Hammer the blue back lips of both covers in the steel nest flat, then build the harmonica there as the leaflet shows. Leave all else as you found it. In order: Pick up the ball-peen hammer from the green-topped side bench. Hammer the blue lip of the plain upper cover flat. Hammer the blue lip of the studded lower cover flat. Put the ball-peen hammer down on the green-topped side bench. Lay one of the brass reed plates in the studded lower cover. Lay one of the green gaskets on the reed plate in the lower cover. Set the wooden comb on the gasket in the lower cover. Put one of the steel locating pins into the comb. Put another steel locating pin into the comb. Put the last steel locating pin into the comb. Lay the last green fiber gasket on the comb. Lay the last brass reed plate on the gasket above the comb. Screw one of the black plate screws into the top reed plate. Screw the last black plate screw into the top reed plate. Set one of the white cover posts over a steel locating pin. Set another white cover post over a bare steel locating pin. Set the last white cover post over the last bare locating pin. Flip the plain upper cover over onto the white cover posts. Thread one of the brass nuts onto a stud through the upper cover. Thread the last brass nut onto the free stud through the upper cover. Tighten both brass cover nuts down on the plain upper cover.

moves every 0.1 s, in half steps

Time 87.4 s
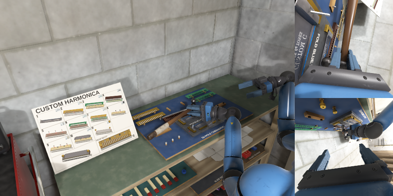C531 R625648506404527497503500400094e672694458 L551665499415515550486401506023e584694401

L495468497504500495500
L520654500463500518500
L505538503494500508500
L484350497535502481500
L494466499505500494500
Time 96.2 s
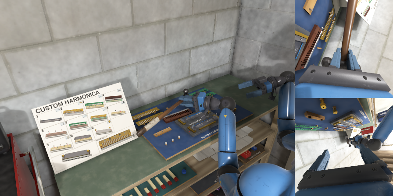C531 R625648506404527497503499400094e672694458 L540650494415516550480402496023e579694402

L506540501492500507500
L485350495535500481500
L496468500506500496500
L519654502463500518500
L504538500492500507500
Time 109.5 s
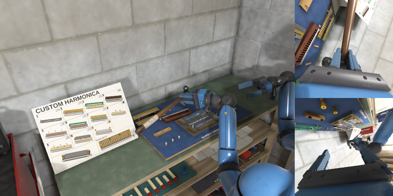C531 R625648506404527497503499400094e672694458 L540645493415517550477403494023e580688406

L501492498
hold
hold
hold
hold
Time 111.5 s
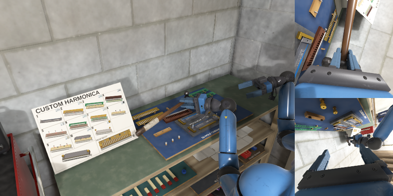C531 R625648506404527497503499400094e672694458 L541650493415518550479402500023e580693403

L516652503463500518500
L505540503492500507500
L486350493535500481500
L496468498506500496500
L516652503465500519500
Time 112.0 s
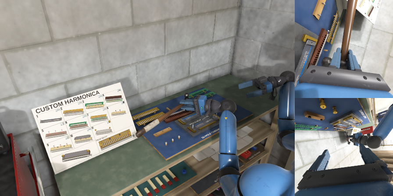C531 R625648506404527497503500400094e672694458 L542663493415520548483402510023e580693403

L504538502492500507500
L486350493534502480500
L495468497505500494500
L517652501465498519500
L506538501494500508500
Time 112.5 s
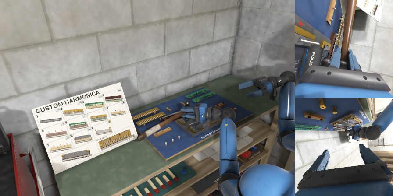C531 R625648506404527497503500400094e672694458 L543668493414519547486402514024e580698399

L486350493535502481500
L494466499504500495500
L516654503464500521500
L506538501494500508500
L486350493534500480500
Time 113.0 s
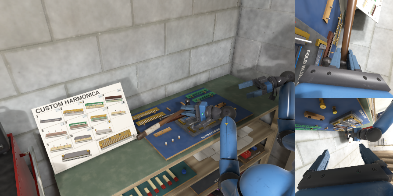C531 R625648506404527497503500400094e672694458 L542659493415518549482402505023e580698399

L496468500504500495500
L518652504465500519500
L506538501494500508500
L482326491541500479500
L479328492539500479500
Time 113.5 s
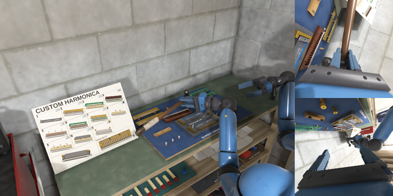C531 R625648506404527497503499400094e672694458 L540645493416518550476403495023e580692404

L493432492
hold
hold
hold
hold
hold
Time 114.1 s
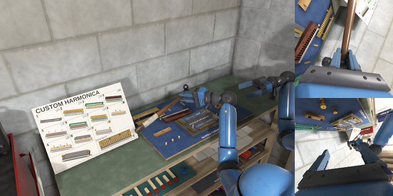C531 R625648506404527497503500400094e672694458 L540643492416518551475403494023e580688406

L501496498501500503500
L504520500497500505500
L517634506471500519500
L525712507451500528500
L504542500490500506500
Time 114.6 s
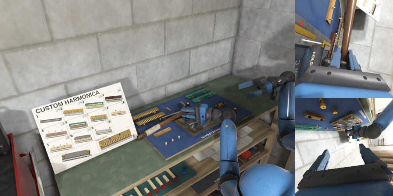C531 R625648506404527497503500400094e672694458 L543668493413515547489401511023e580699398

L483348494534502480500
L494468499504500495500
L517654501464498521500
L506540501494500508500
L485350495534502479500
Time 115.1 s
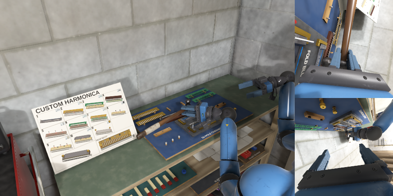C531 R625648506404527497503500400094e672694458 L542659493414516549484401504023e580698399

L494466499505500494500
L516650503464500521500
L506540501492500507500
L485350495534500480500
L494468499506500496500
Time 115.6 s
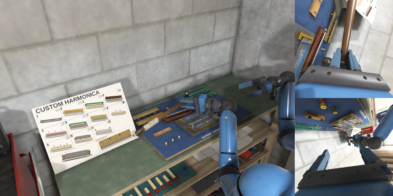C531 R625648506404527497503499400094e672694458 L541653493415518550480402501023e580693403

L517652501464500521500
L506540501492500507500
L485350495536502479500
L496468500507500494500
L517652501464500521500
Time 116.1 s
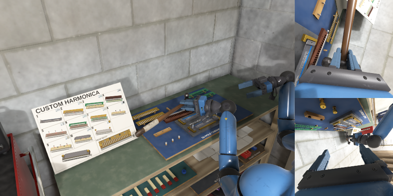C531 R625648506404527497503500400094e672694458 L542663493414519548483402509023e580694402

L506538501492500507500
L485350495534500480500
L494468499506500496500
L517654501464500521500
L506540501492500507500
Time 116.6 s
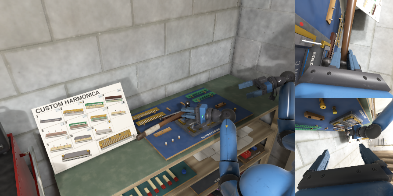C531 R625648506404527497503500400094e672694458 L543668493413514547490401511023e580699398

L485350495534502480500
L494466499505500494500
L517654501464500521500
L506540501492500507500
L485350495534500480500
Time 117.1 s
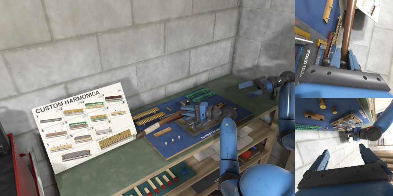C531 R625648506404527497503500400094e672694458 L542659493414517549483402505023e580698399

L496468500506500496500
L517652501466500521500
L504540500492500507500
L483326494540502477500
L479326492539502479500
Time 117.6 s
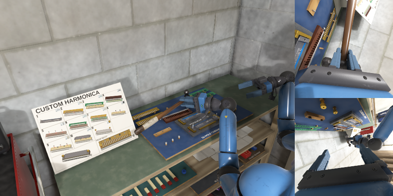C531 R625648506404527497503499400094e672694458 L541651493415517550479402499023e580692403

L493432492514500493500
hold
hold
hold
hold
hold
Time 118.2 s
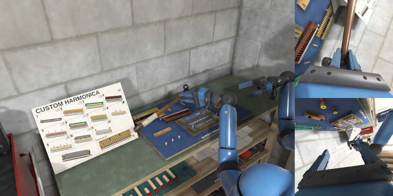C531 R625648506404527497503500400094e672694458 L540643493416517551476403493023e580689406

L501496498504500502500
L503520499501498507500
L515634505471498519500
L525714507448500526500
L504542500490500506500
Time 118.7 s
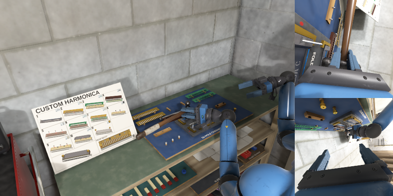C531 R625648506404527497503500400094e672694458 L543668493413514548490401510023e580699398

L484348492537502482500
L496466498506500496500
L517654501461498517500
L504538502493500506500
L485350495535502481500
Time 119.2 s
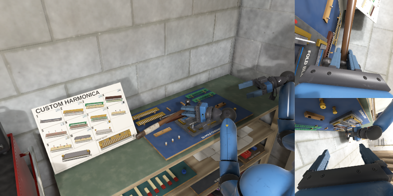C531 R625648506404527497503500400094e672694458 L542659493414515549485401503023e580699398

L494466499504500495500
L517652501463500518500
L506538501492500507500
L483326494543500478500
L478326494541500479500
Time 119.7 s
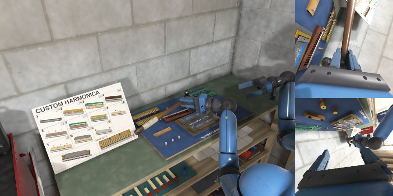C531 R625648506404527497503499400094e672694458 L540646493415515550478403492023e580693403

L493432492516500494500
hold
hold
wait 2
L501496498
hold
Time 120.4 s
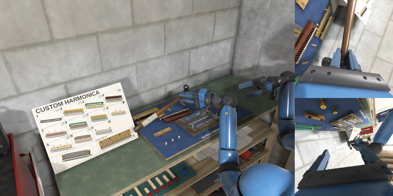C531 R625648506404527497503500400094e672694458 L540643492415514551478403490023e580690405

L505496498
L532496493500502500500
L566494487
L593494480498502499500
L607492480
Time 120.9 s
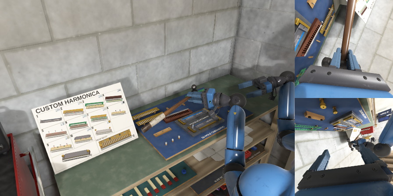C531 R625648506404527497503500400094e672694458 L553643490416515552477403491023e587689404

L593492482498502499500
L569516486494502504500
L550634497469502519500
L536714504453500529500
L502540501492500507500
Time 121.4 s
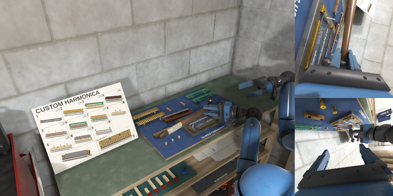C531 R625648506404527497503500400094e672694458 L571667488414515549489401511024e594698395

L482350496533502478500
L494468499505500494500
L519652502466500521500
L504536500494500508500
L482350496533500478500
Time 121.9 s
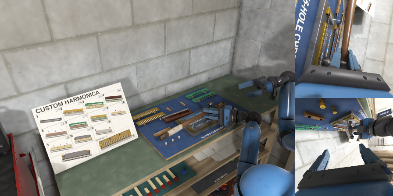C531 R625648506404527497503500400094e672694458 L571664487415515550487401508023e594697395

L493466501504500495500
L519652502465500523500
L505538498494500508500
L485350495533502478500
L493468501503500493500
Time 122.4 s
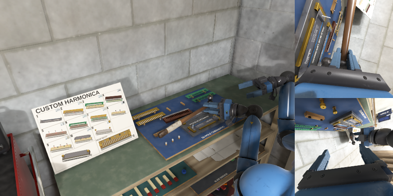C531 R625648506404527497503500400094e672694458 L569652488416517552481402500023e595692399

L519652502466500521500
L504538500494500508500
L485350495534502479500
L494468499504500495500
L519654502465498523500
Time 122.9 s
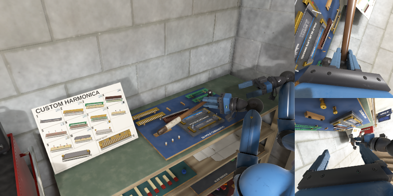C531 R625648506404527497503500400094e672694458 L570655488416518551481402504023e595693399

L504538500494500508500
L485350495533502478500
L494466499505500494500
L519652502466500521500
L504538500494500508500
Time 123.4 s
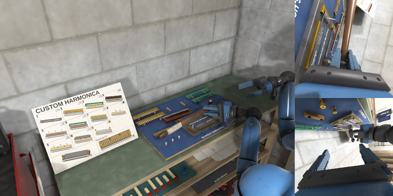C531 R625648506404527497503500400094e672694458 L571667488414515549489401511023e594698395

L482350496533502478500
L494468499505500494500
L520652500465500523500
L506538501493500510500
L484350497533500478500
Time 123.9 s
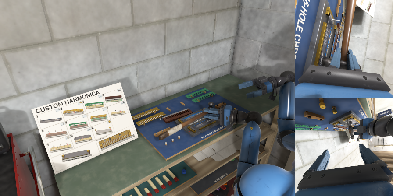C531 R625648506404527497503500400094e672694458 L571664487415515550487401509023e594697395

L494468499505500494500
L518652500466500521500
L504538500493500510500
L482326496538500476500
L478328496538500476500
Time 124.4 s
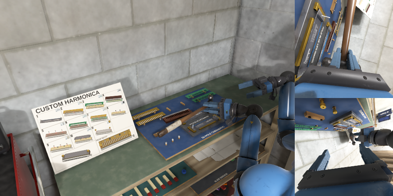C531 R625648506404527497503500400094e672694458 L570658488415516551484401504023e595691400

L492434494
hold
hold
hold
hold
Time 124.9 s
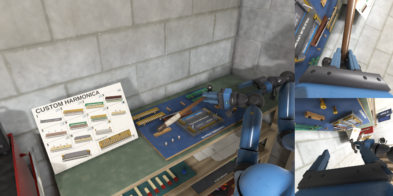C531 R625648506404527497503499400094e672694458 L568642487416516553477403493023e595688402

hold
L501498498498500499500
L504520500491502500500
L517634506465502517500
L525712507451500530500
L504540500492500507500
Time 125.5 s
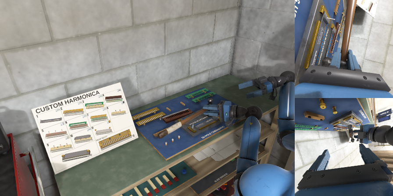C531 R625648506404527497503500400094e672694458 L571667488414517549488402514023e594697395

L486350493533502478500
L494468499504500495500
L517652501466498521500
L504538500494500508500
L485352495533502478500
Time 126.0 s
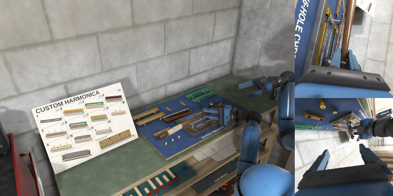C531 R625648506404527497503500400094e672694458 L571667488414515549489401512023e594696396

L494466499505500494500
L517650501466498521500
L504536500494500508500
L485350495533502478500
L494468499504500495500
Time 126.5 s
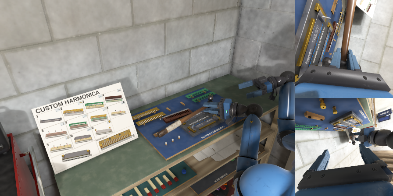C531 R625648506404527497503499400094e672694458 L569652488416519552479402503023e595691400

L517652501467500524500
L506538501494500508500
L485350495531502477500
L494468499503500493500
L517654501467498522500
